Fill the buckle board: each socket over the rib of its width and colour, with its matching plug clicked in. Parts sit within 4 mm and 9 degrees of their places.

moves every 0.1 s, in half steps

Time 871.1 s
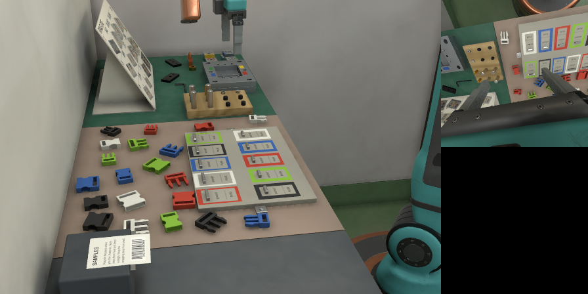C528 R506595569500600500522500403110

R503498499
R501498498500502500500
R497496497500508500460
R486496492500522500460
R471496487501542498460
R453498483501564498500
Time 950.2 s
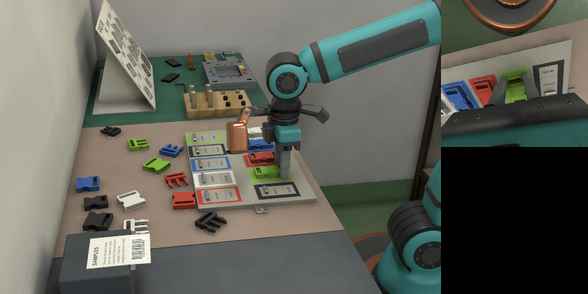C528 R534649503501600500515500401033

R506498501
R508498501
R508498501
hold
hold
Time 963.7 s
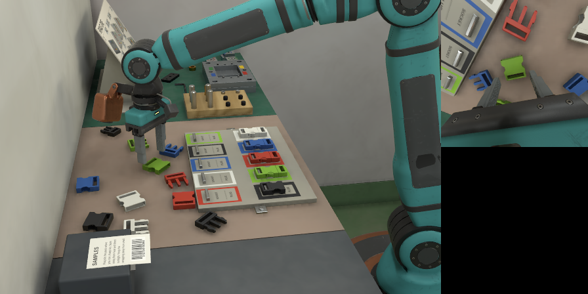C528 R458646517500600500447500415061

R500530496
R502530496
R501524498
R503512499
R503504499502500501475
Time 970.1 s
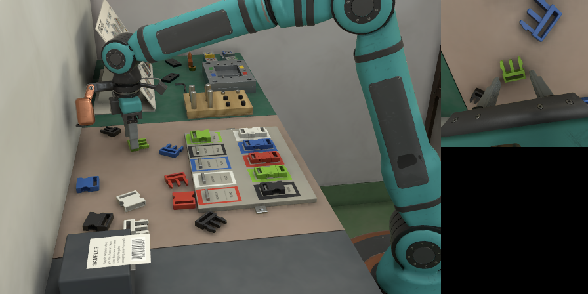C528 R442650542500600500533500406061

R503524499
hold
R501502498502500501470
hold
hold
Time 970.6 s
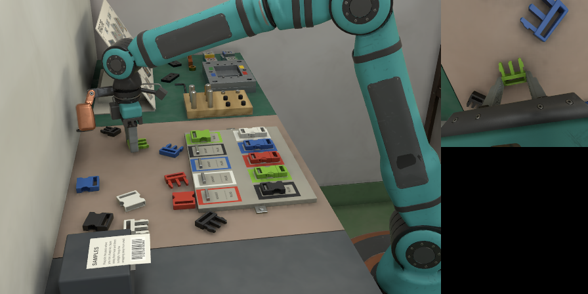C528 R442652542500600501533501406046

R503498499500500500500
R503496499
R503486499
R503472499
R505444498500506500500
R509426500500516500500
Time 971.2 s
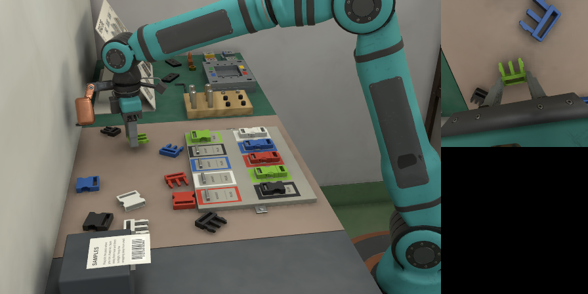C528 R442646542500600500531500405046

R519432502500536500500
R531456503500556500500
R546478505500574500500
R557490505500586500500
R563496506500590500500
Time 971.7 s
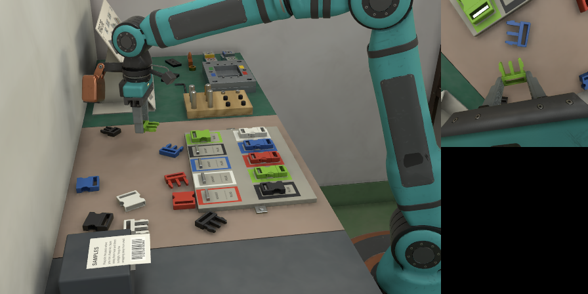C528 R450639543500600500482500402046

R565496507502592501500
R567498508502594501500
R569498507502594501500
R569498507500594500500
R567496506500594500500
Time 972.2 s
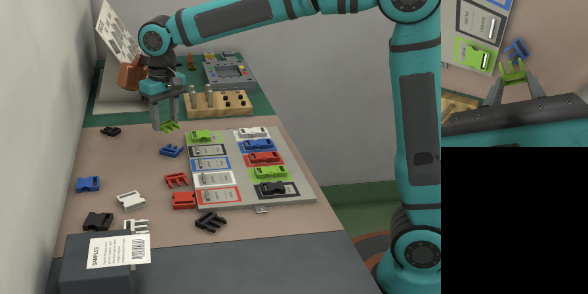C528 R465639545500600500421500438046

R567496508500594500500
R567496508500594500500
R568496509500594500500
R569498507501594498500
R569498507501594498500
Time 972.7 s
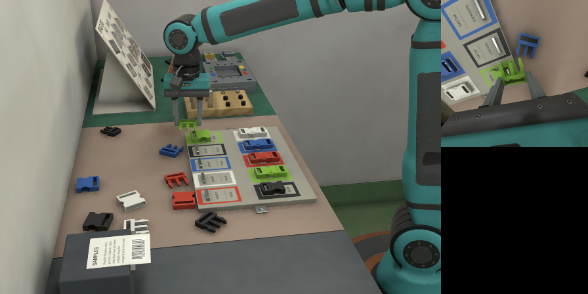C528 R480639547500600500400500507046

R567498508501594498500
R567498508500594500500
R567496508500594500500
R569496507500594500500
R567496508500594500500
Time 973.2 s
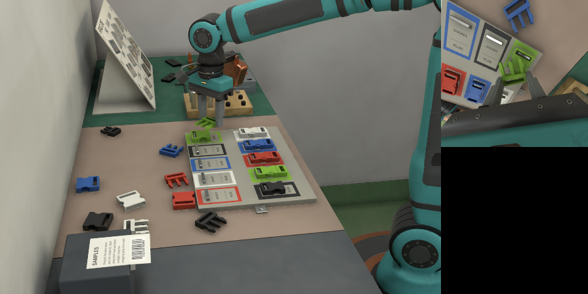C528 R494639549500600500430500572046

R563498506500592500500
R556502507500588500500
R544512504500574500500
R531522503500556500500
R517528501500534500500
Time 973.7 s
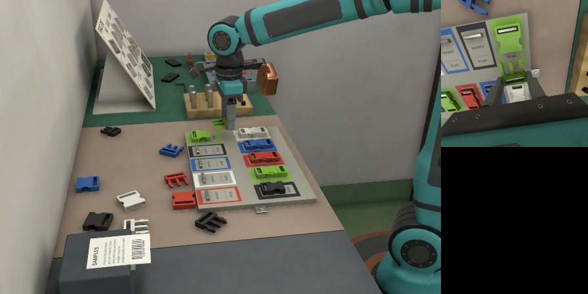C528 R504642550499600501481499598046

R509528500
R504518500
R503508499500502500500
hold
hold
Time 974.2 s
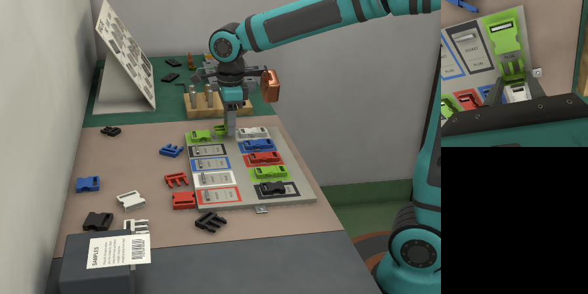C528 R505645551500600500486500599046

hold
R502500501
R500504500
R498510499
R496514498498498499500
R494514499
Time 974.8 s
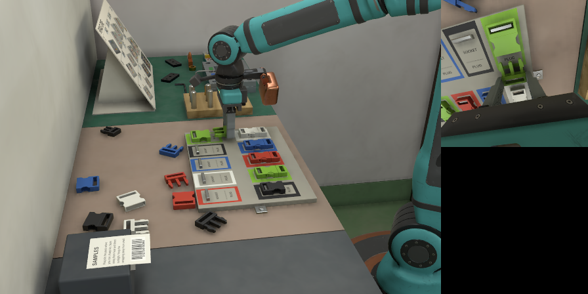C528 R504648551500600500486500599046

R492510499
R488506497
R485502495
R477500497
R471498496
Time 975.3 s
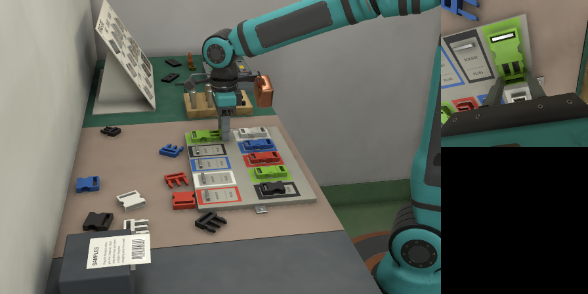C528 R500649550500600500485500599046

R469498495
R470498493
R472498494
R476498496
R484498497
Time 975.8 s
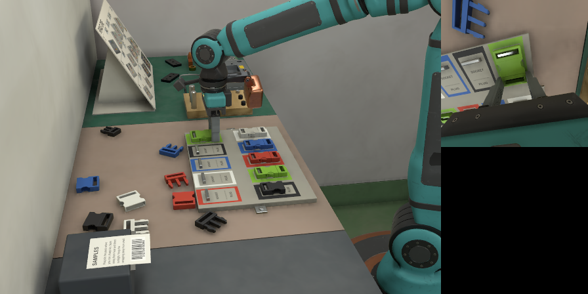C528 R495649549501600500485501599046

hold
R490498498501500503500
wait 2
R500498500
R506498501
R508498501
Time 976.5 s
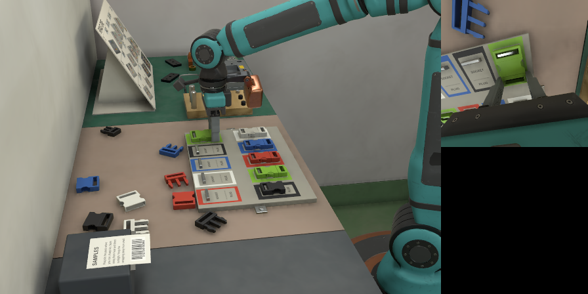C528 R495649549501600500486500599046

hold
hold
hold
hold
R504498500500500500511
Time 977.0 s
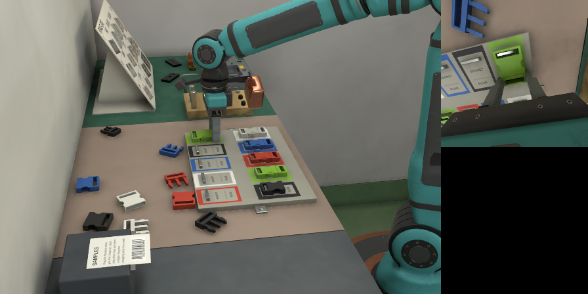C528 R495649549500600500485500599047

hold
hold
hold
R501490498
R501476498
R498462495
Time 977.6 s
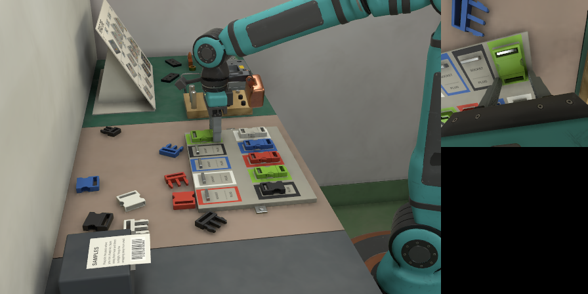C528 R495648550500600500485500599057

R493454490501500503500
R475462478499500506505
R451476458498498510500
R423490437498498514500
R399498418496498518500
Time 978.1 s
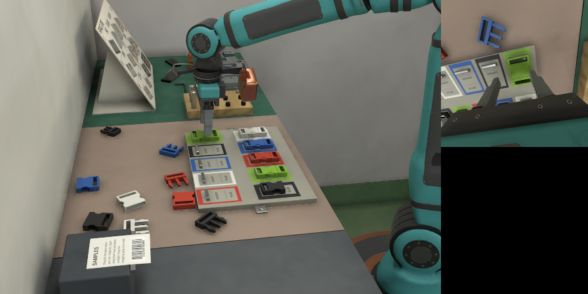C528 R488641543495600499485500599062

R383498404497498521500
R373496397497496521500
R369498396497496521500
R369496396495496522500
R369498396495498522500
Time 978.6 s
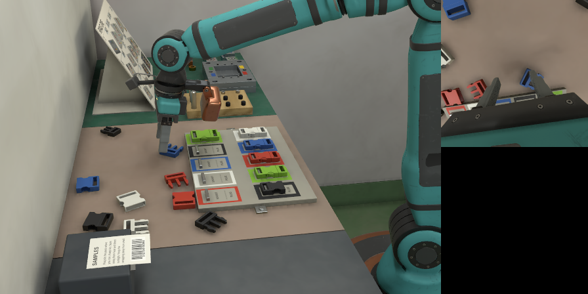C528 R460641522481598497483500598062

R371496397495498522500
R375498398495498522500
R383498404495496522500
R400500419496496518500
R426500439497498516500
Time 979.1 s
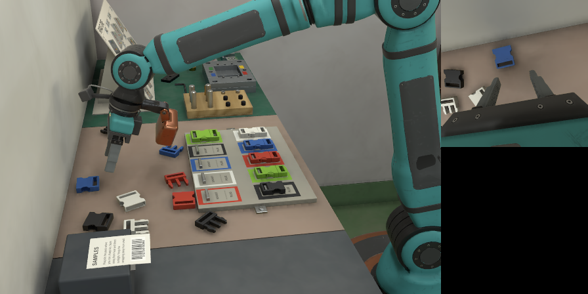C528 R433642500467594493481500598062

R453506462
R478514481499500508500
R492514494
R501510498
R503502499
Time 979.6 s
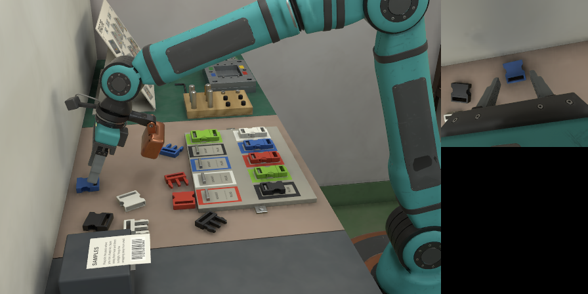C528 R427644495462592492480500598062

hold
hold
R502502501
R502508501
R502520501
R500530500
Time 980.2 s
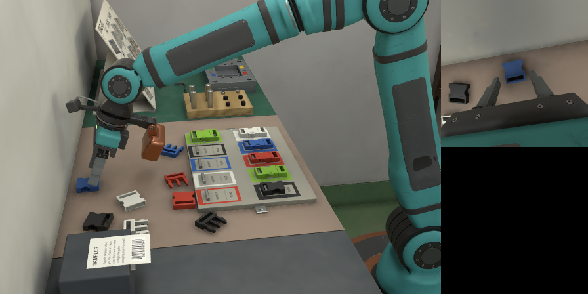C528 R427646495462592492480500598062

R501530498
R501522498
R503510499
R503502499500500500475
hold
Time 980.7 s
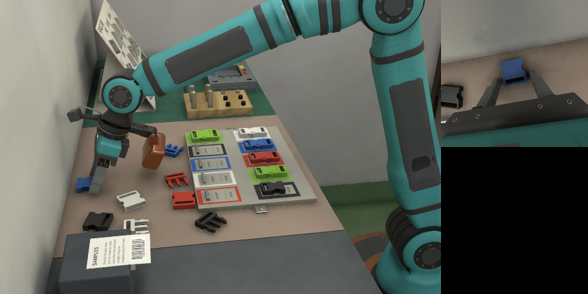C528 R427651495462592492480500598056

hold
R502498501
R502496501
R502486501
R503470499500498500500
